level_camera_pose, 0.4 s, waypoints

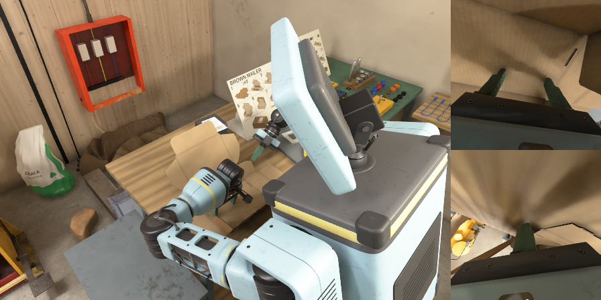R 113 878 1003, -56 67 -49, 83 49 -28, 0. L -18 894 743, -12 99 13, -74 0 -67, 80. Base. Camera 1760, -1 64 77, 100 1 0
R528719501444567451583549472000 L496723436488599513426500433080 B500500500

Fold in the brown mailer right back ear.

R526720498444566450583549472000 L496727436488599512426500433080
